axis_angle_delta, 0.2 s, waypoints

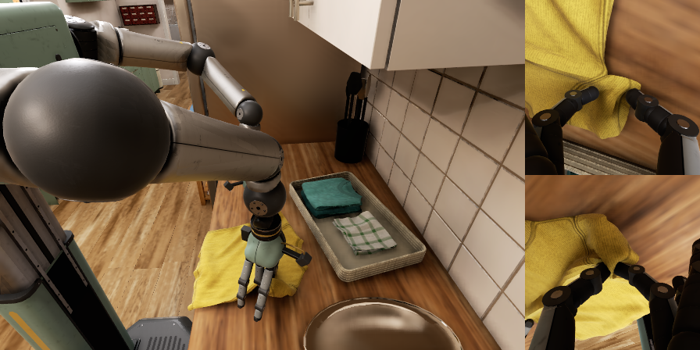R 526 -130 985, 0 0 -100, -52 -86 0, 1, tips 0 -11 146, 23 87 141, 0 8 147, -23 77 145. L 509 149 934, 7 -25 -97, -28 93 -26, 29, tips 0 24 144, 23 -102 129, 0 -23 146, -23 -102 129. Base. Camera 524 -529 1524, 0 84 -55, 100 -3 -4

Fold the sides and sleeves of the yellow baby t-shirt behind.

right position: -0.6 1.5 -1.3; rotation: 0.07 -0.03 1.00 0.5; gripper: 0.0; thumb: 0.0 1.0 -0.4; index: 0.0 0.0 0.0; middle: 0.0 -1.6 -0.7; ring: 0.0 0.0 0.0
left position: -0.1 0.2 -0.4; rotation: -0.29 0.95 -0.14 0.2; gripper: 3.7; thumb: 0.0 0.7 0.1; index: 0.0 0.0 -0.1; middle: 0.0 0.0 0.0; ring: 0.0 0.0 -0.1
base: 0.0 0.0 0.0
